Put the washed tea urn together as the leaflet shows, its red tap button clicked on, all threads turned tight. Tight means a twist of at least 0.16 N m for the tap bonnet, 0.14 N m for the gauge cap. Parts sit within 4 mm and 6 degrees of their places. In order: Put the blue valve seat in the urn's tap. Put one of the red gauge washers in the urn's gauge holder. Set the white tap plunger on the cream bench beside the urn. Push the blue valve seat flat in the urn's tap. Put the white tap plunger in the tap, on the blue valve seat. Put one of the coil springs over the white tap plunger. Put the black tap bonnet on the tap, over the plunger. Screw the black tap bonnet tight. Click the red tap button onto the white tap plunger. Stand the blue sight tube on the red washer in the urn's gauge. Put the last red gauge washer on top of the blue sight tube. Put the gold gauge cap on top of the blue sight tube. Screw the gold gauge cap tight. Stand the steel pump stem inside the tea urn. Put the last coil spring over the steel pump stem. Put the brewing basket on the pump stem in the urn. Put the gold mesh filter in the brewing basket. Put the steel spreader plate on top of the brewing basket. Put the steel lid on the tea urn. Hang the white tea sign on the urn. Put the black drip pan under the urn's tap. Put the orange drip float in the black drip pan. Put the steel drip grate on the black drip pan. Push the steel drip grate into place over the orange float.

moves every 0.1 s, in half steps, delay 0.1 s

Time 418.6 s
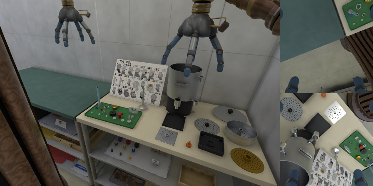C528 R554539389500600500408500539196t500390679i609500679m500609679r391500679e580504294 L398531474501600500600499500195t500610679i610500679m500390679r390500679e303425448

L398498474501482503500
L398498469500482500500
L398498463500482500500
L402500455499482502500
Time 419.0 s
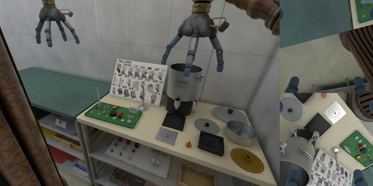C528 R554539389500600500408500539196t500390679i609500679m500609679r391500679e580504294 L375531467500600501599499514195t500610679i610500679m500390679r390500679e286421428

L406500451499480502500e443490404
L416498448499480502500e450492404
L424496448499482502500e461488409
L438498452499486502500e472486423
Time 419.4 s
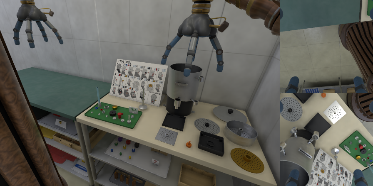C528 R554539389500600500408500539196t500390679i609500679m500609679r391500679e580504294 L356530456500600501596500528195t500610679i610500679m500390679r390500679e275418405

L452500460500488500500
L474498476
hold
hold
